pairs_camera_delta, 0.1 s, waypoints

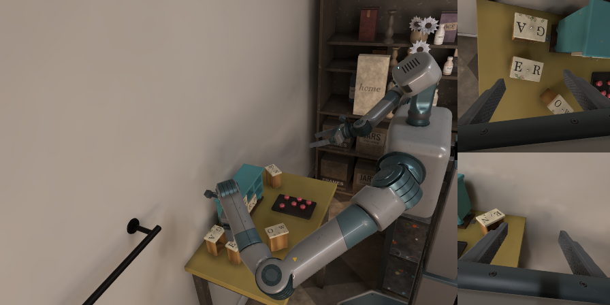R 454 -65 1826, -73 21 65, 48 -51 71, 98. L 21 293 1388, 10 62 78, 23 -77 59, 112. Base. Camera 1199, -11 -84 -53

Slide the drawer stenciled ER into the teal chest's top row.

R: position x=+0 y=+0 z=+0 rotation rx=+0.5 ry=+0.0 rz=+0.7 | L: position x=+6 y=+34 z=+39 rotation rx=-13.3 ry=+13.8 rz=+11.9 | base forward=+0 left=+0 turn_left=+0.0
